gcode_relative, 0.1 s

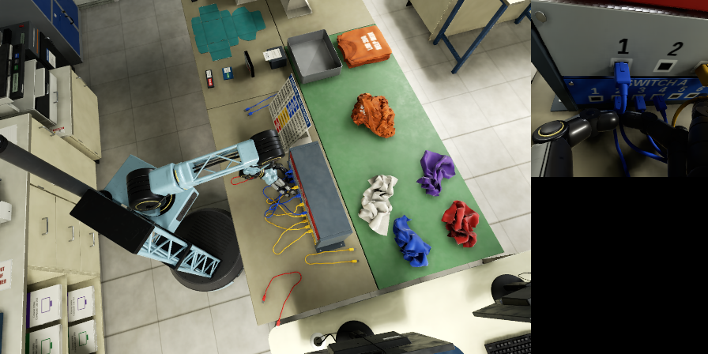R 555 -379 41, 43 -68 -60, -81 -59 8, 2, tips 0 -13 155, 30 114 166, 0 12 159, -30 100 174. Camera -26 -639 1659, 30 22 -93, 48 -88 -5

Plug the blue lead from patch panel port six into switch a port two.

G91 G1 X-1.5 Y2.2 Z0.6 A0.1 B-0.1 C-0.3 S0.0
M100 (thumb) 0.0 -2.2 0.6
M100 (index) 0.0 2.6 -2.2
M100 (middle) 0.0 2.0 0.5
M100 (ring) 0.0 3.9 -2.1
